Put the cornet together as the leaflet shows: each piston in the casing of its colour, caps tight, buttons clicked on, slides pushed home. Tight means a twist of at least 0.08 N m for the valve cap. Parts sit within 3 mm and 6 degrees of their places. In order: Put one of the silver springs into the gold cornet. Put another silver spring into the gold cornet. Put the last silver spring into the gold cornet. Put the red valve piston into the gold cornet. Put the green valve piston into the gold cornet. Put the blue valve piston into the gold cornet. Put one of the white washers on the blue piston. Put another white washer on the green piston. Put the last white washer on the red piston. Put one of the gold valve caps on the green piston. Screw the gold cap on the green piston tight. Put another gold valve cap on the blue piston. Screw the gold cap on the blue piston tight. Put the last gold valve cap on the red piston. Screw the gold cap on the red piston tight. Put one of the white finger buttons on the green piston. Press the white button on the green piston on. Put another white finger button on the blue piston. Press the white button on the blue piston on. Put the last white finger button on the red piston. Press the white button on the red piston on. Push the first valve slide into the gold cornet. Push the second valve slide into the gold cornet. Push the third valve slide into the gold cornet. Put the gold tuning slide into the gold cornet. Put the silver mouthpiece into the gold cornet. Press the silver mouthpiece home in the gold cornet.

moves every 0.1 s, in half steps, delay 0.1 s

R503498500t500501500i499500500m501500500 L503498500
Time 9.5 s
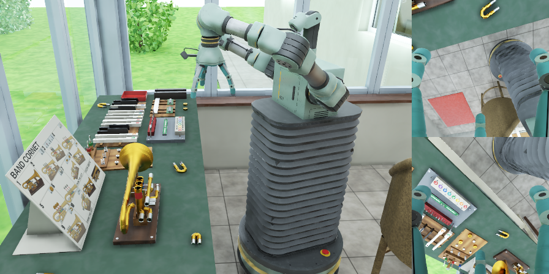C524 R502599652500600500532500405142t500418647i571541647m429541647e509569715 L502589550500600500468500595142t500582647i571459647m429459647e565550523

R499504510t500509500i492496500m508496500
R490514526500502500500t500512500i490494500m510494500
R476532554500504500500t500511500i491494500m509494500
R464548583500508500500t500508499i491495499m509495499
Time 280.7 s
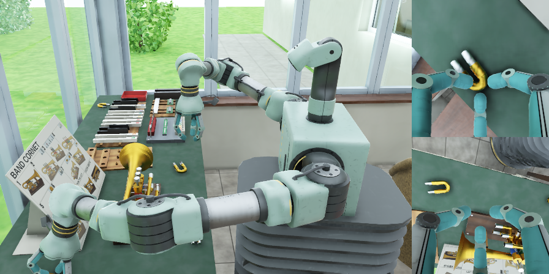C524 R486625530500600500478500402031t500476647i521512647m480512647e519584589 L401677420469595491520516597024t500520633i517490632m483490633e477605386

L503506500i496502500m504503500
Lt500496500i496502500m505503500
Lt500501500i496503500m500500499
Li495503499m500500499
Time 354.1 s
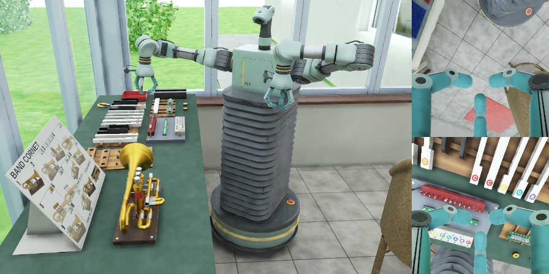C524 R420635677492599493513508599028t500478633i519510633m481511632e435593748 L577625605499600500535500594026t500521633i518490633m482490633e645568586

B453456543
B456458540
B460462537
B464466533
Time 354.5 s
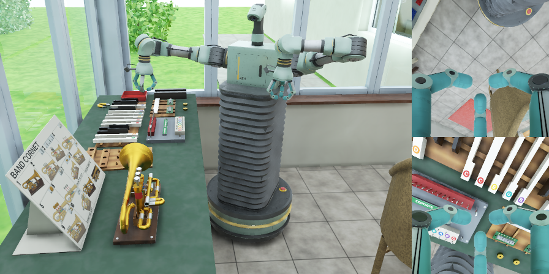C524 R419635685493599492501508600028t500478633i519510633m481511632e424593756 L583625632499600500523500597026t500521633i518490633m482490633e653568623

B469471529
B473475524
B478480519
B484486514
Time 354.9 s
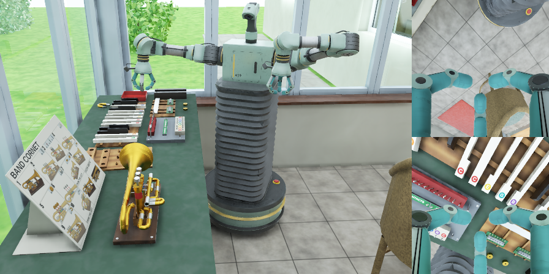C524 R417635689493599492493508599028t500478633i519510633m481511632e416593761 L585625650500600500515500599026t500521633i518490633m482490633e655568648

B490491509
B495496504
hold
hold
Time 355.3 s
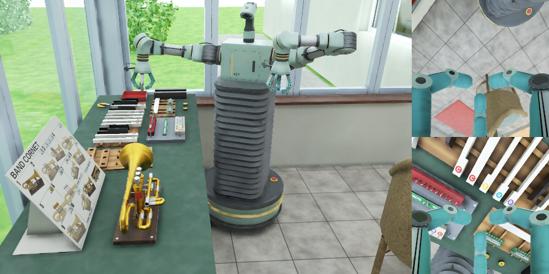C524 R416635690493599492490508599028t500478633i519510633m481511632e413593763 L585625655500600500513500599026t500521633i518490633m482490633e656568657

hold
hold
hold
hold
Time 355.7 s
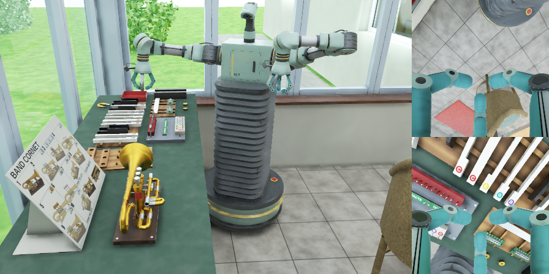C524 R416635690493599492490508599028t500478633i519510633m481511632e413593763 L585625655499600500513500599026t500521633i518490633m482490633e656568657

hold
hold
R488502514502494501500
R471508527503488503500
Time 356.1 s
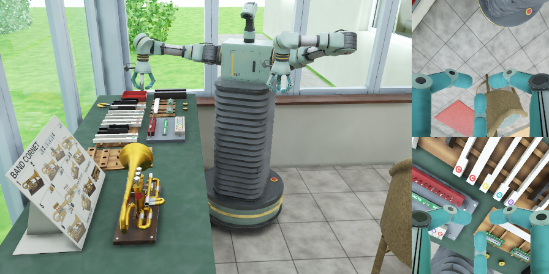C524 R416635690493599492490508599028t500478633i519510633m481511632e413593763 L585625655500600500513500599026t500521633i518490633m482490633e656568657

R443516546505478504500
R422522562506468505500
R404530575508460507500
R391534585509456508500
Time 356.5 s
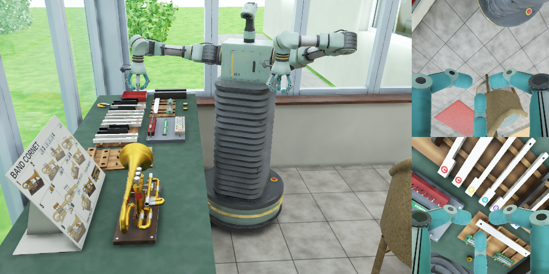C524 R407638698492599493477505597028t500478633i519510633m481511632e414596769 L585625655499600500513500599026t500521633i518490633m482490633e656568657

R385536591509454508500
R382538591509452508500
R384536592509450511500
R384536592509450511500
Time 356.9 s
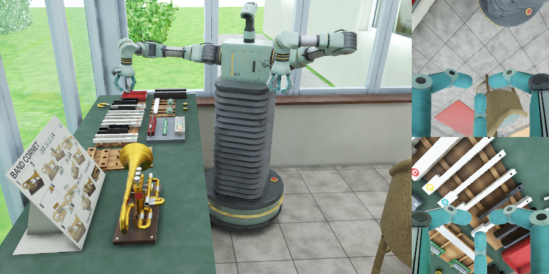C524 R387645712490599496453499588028t500478633i519510633m481511632e415601779 L585625655499600500513500599026t500521633i518490633m482490633e656568657

R384536592509452511500
R384536592511452509500
R384536592511452509500
R382536591511450509500
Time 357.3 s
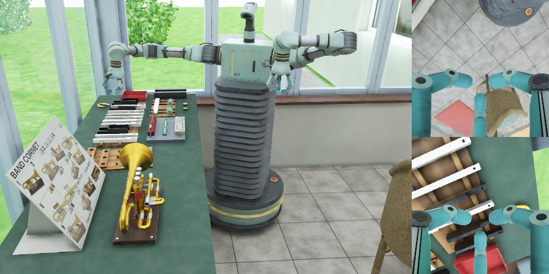C524 R368652728486599498430492571028t500478633i519510633m481511632e417604785 L585625655499600500513500599026t500521633i518490633m482490633e656568657

R382536591509452511500
R387536589509452511500
R399538581508456509500
R416542568508462507500
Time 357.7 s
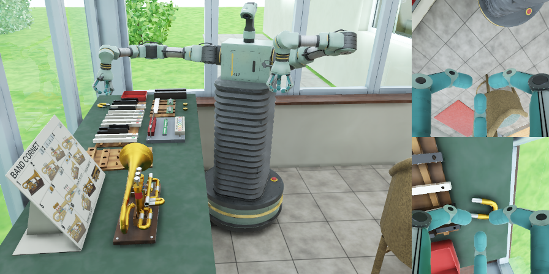C524 R348658743482598499414485549028t500478633i519510633m481511632e416604785 L585625655500600500513500599026t500521633i518490633m482490633e656568657

R443544546505474507500
R468544528
R488530514502496504500
R498514506
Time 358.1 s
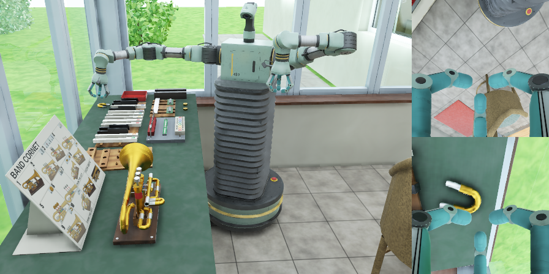C524 R338666750480598498408482536028t500478633i519510633m481511632e415604779 L585625655500600500513500599026t500521633i518490633m482490633e656568657

hold
hold
hold
R500510500
R498524499498500499500
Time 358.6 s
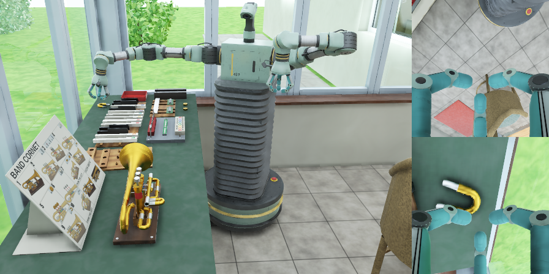C524 R338668750479598499409481536028t500478633i519510633m481511632e415604779 L585625655500600500513500599026t500521633i518490633m482490633e656568657

R497536500
R497538500
R498534499501498498500
R500526500
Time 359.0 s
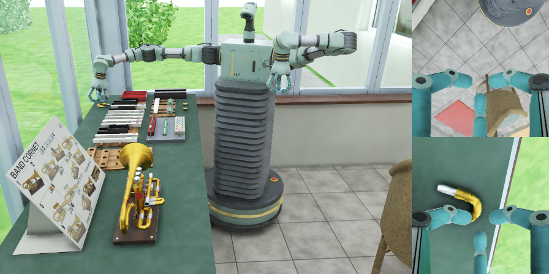C524 R337674750480598498409482536028t500478633i519510633m481511632e414605776 L585625655500600500513500599026t500521633i518490633m482490633e656568657

R503520500500500500500
R504518501t500505500i496498500m503498500
R504512501i495498500m504498500
R503506503t500505500m504498500
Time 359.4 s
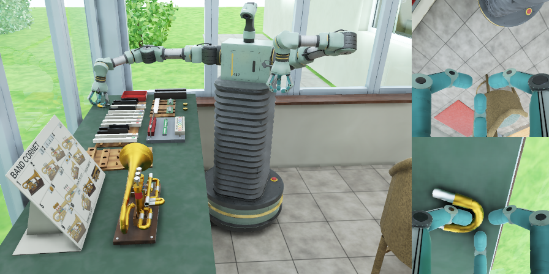C524 R337678750480598499408482536027t500479633i519510633m481511632e414606773 L585625655500600500513500599026t500521633i518490633m482490633e656568657

Rt500504500i495498500m504498500
Rt500504500i495497500m504498500
Ri495497500m504498500
Rt500499500i499499499m500499500
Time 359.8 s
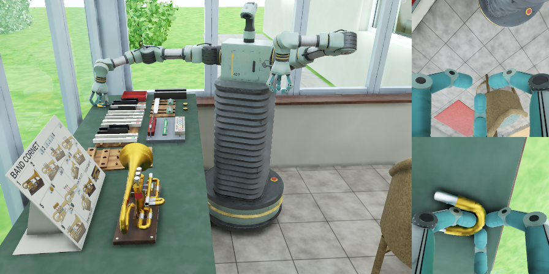C524 R337679750480598499408482536015t500485633i513508633m486509633e414606773 L585625655499600500513500599026t500521633i518490633m482490633e656568657

R503498500t500501498i497498497m502498498
Rt500504497i494496495m505496496
Rt500505497i494496495m506496496
hold
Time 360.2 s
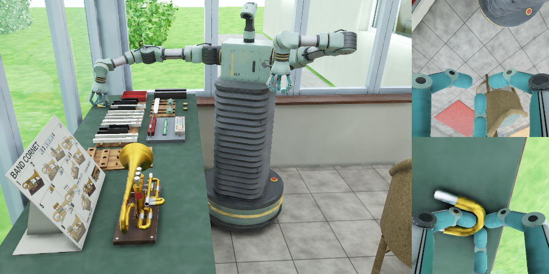C524 R337679750480598499408482536013t500484632i512507632m487508632e414606773 L585625655500600500513500599026t500521633i518490633m482490633e656568657

Rt500505497i494495496
hold
hold
R503488503
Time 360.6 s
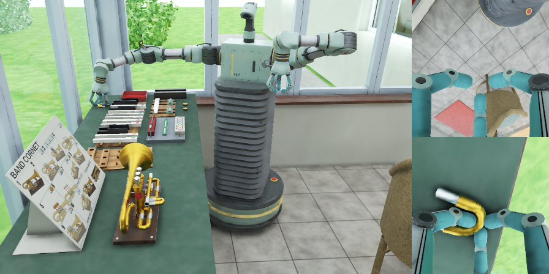C524 R337679750480598499408482536012t500485632i511508632m488507631e414606773 L585625655500600500513500599026t500521633i518490633m482490633e656568657

R503480503
R503474503i496494495
R504470501
R503464500
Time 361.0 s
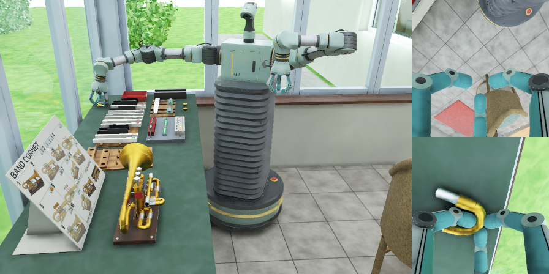C524 R337677750480598499408482536012t500485632i511507632m489507631e414606774 L585625655500600500513500599026t500521633i518490633m482490633e656568657

R503458500
R503454500
R504456501
R504466501i496493496m503496497
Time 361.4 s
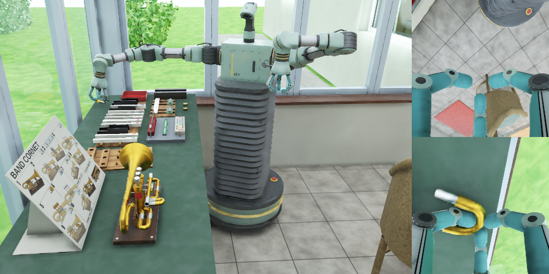C524 R337671750480598499408482536012t500485632i511507632m489507631e414605775 L585625655500600500513500599026t500521633i518490633m482490633e656568657

hold
hold
hold
hold
R504474501
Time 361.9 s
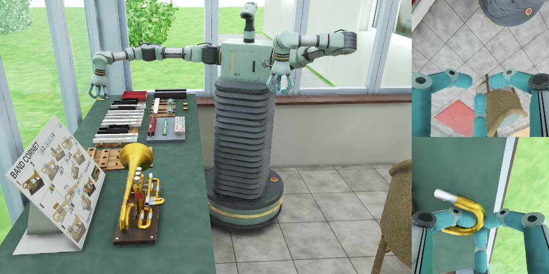C524 R337668750480598499408482536012t500484632i511507632m489507631e414604776 L585625655500600500513500599026t500521633i518490633m482490633e656568657

R507452498t500506497m502496498
R523430483
R546420463500498500500
R577432437
